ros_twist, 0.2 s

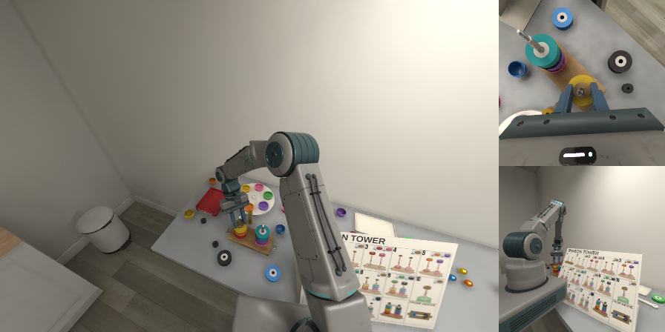R 430 259 99, -38 -26 -89, -57 82 0, 30. Base. Camera 7 162 780, 75 10 -65, 13 -99 0

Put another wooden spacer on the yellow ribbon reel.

twist: {linear: {x: 0.000, y: 0.000, z: 0.000}, angular: {x: 0.00, y: 0.00, z: 0.00}}
gripper: {position: 0.042}
cmd_vel: {linear: {x: 0.000, y: 0.000}, angular: {z: 0.00}}
